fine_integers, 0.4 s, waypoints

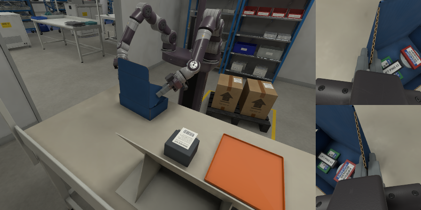R 633 -143 172, 60 51 -61, 63 -78 -2, 6. L 634 154 173, 64 -47 -61, -60 -80 -1, 6. Base. Camera 1219 582 592, -67 -49 -56, -61 79 4
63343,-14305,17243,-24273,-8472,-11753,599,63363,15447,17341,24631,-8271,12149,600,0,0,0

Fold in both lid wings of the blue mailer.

62691,-12795,17352,-26226,-4904,-12758,36,62520,13765,17312,26581,-4591,13064,0,-20,-20,1
